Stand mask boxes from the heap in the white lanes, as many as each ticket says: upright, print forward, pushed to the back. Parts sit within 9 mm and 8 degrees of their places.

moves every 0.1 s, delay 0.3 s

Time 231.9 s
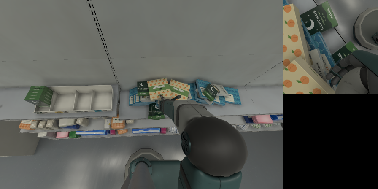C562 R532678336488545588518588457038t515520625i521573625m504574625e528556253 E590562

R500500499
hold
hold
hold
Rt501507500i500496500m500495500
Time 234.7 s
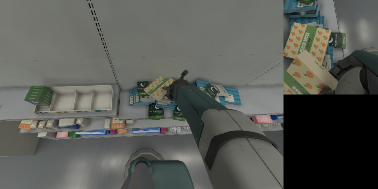C562 R531637329458561567559575469019t516534624i521569625m504568624e529535226 E590562

R500494498493465491500
R499495498494465492500
R498495498494465493500
R498494498494464493500
R498496498494464494500
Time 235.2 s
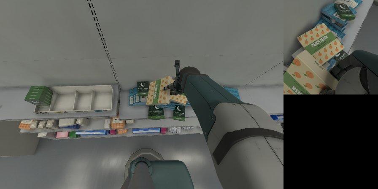C562 R532632325442578524581558507019t516534624i521569625m504568624e531536227 E590562

R497497497494464495500
R497500496494464496500
R497503496494464497500
R496507495494464497500
R496509494495464498500
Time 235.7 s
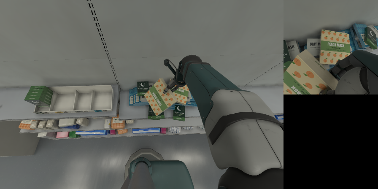C562 R532630322452584477567553553019t516534624i521569625m504568624e531540233 E590562

R496510493495465499500
R497510493495466500500
R498507495496475500500
R499503498498489500500
Rt501522491i499485496m500493499
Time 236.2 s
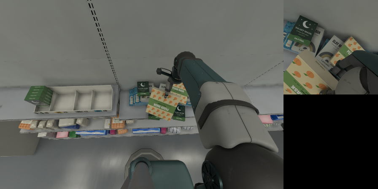C562 R531634318483582445523558579019t516534624i521569625m504568624e531544240 E590562

R500499499500500500500
hold
R499499499 B499500499
B496500500
B491500500
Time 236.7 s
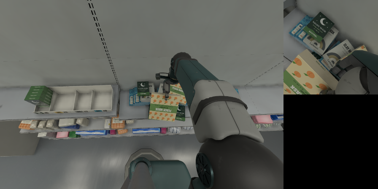C562 R531636317496580440505560580019t515534624i521568625m504568625e530546242 E590562

R499499500 B486500501
B481500501
B477500501
B473500501
B468500501
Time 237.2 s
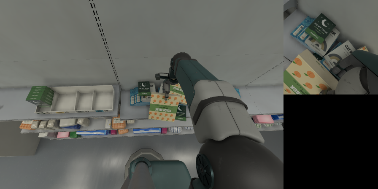C562 R531636317496580440505560580019t515534624i521568625m504568625e530545242 E590562

B464500502
B460500502
B455500502
B451500502
B448500502
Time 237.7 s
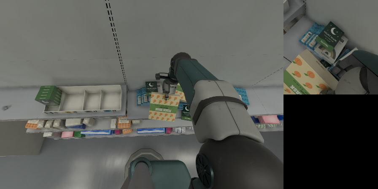C562 R531636317496580440505560580019t515534624i521568625m504568625e528545242 E590562

B445500502
B443500503
B439500503
B436500503
B434500503
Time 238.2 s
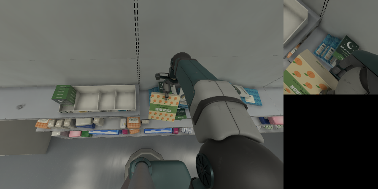C562 R531636317496580440505560580019t515534624i521568625m504568625e527545242 E590562

B432500503
B430500503
B429500503
B428500503
B426500503
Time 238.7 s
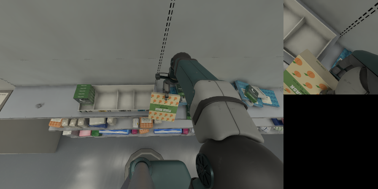C562 R531636317496580440505560580019t515534624i521568625m504568625e530545242 E590562

B426500503
B425500503
Rt501521491i500485495m500493497 B425500503
B425499503
B425499503
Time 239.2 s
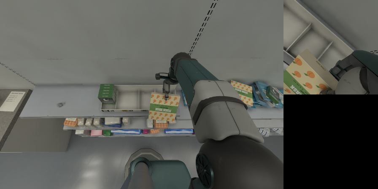C562 R531636317496580440505560580019t515534624i521568625m504568625e530545242 E590562

B426500502
B428500501
B429500502
B431500503
B433500503
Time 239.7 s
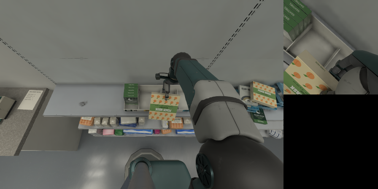C562 R531636317496580440505560580019t515534624i521568624m504568625e531545242 E590562

B435500503
B438500503
B440500503
B443500502
B447500502
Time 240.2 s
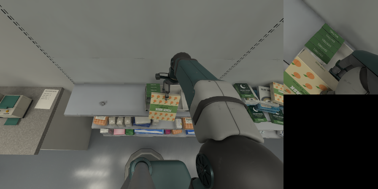C562 R531636317496580440505560580019t515534624i521567624m504568624e527545242 E590562

B450500502
B453500502
B458500502
B462500502
B466500501
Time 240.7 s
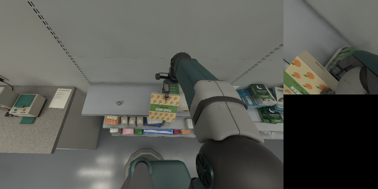C562 R531636317496580440505560580019t515534624i521567624m504568624e530545242 E590562

B470500501
B474500501
B478500501
B483500501
B489500500
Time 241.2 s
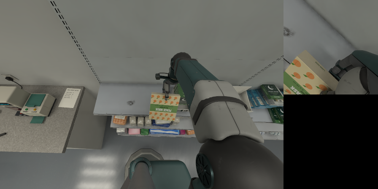C562 R531636317496580440505560580019t515534624i521567624m504568624e530545242 E590562

B493500500
hold
hold
hold
hold
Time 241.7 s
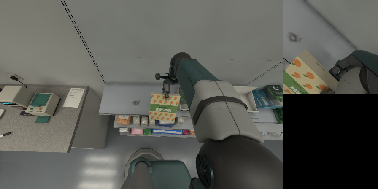C562 R531636317496580440505560580019t515534624i521567624m504568624e530545242 E590562

hold
R499501500
R498513503498499500500t503519493i499488497m501495499
R497527507497498500500t502517494i499489497
R496540511496497500500t502516494i499490497m500496499
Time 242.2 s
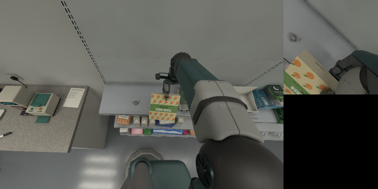C562 R531636317496580440505560580019t515534624i521567624m504568624e530545242 E590562

R495547513495497500500t502515495i500490497
R495551515496497500500t501514495i500491497m500496499
R496551517497498500500i500491498
R498547521t501513496m500497499
R499542525
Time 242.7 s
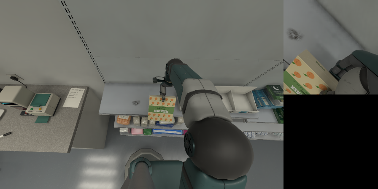C562 R529652321498576435502565576020t515533624i521568625m504568625e530555252 E590562

R500537523
R500533518
R500528512501499500500t501512496m500495498
R500522508t501511497
R500513504
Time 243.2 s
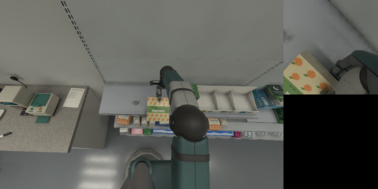C562 R528678333499574432500568574021t515534624i521570625m504570625e529582269 E590562

hold
hold
Rt502515496i499489497
Rt502511498i499491498m500495499
R501501502t501504499i500497499m500498499
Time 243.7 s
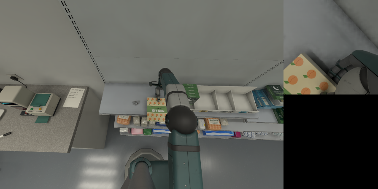C562 R528686336500573431500569573025t515531624i522571626m504571626e529590271 E590562

R501501505t500499500i500501500m500501500
R501502508t500497500i500503500m500503500
R500502510t500496500i500504500m500505500
R500501511t500492500i500504500m500504499
R500499511i500500499m501500499
R500492508i500497500m501498499
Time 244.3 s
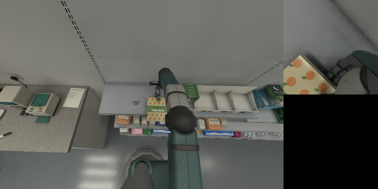C562 R528686338500574432499568574031t515528624i521574626m503574626e529592272 E590562

R500485504m500497500
R500475498501498500500
R499470489501494500500t501500500m500499500
R497476473503483501500
R496486458505472501500
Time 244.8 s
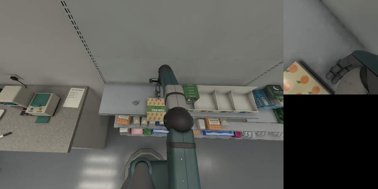C562 R528684343500574433500567574039t514520624i521574626m504575625e529597272 E590562

R496493448506465501500
R496497445506462500500
R495499449506462500500
R496501456505462499500
R497503464505461498500
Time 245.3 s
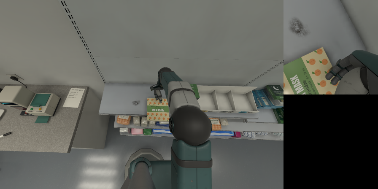C562 R528674324527580446464560572039t515520624i521574626m504574625e527562258 E590562

R497505471506461497500
R498505475506462496500
R499505477506462495500
R499505477506462494500
R500506477507462494500
